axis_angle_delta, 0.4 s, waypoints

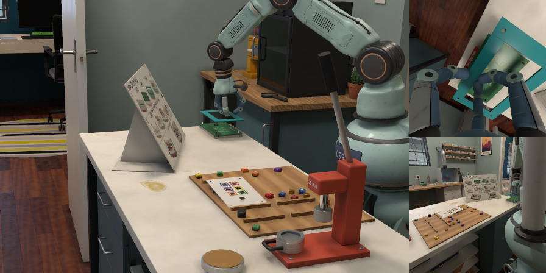R 278 -486 68, -17 0 -99, 99 1 -17, 13, tips 0 -26 134, 7 5 133, -6 5 133. Base. Camera 1094 1587 590, -32 -91 -26, -95 32 2

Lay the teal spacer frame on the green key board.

position: -0.4 -2.2 -2.8; rotation: -0.95 -0.30 -0.08 0.3; gripper: 0.0; thumb: 0.0 0.7 -0.4; index: -0.3 -0.3 -0.3; middle: 0.4 -0.4 -0.4
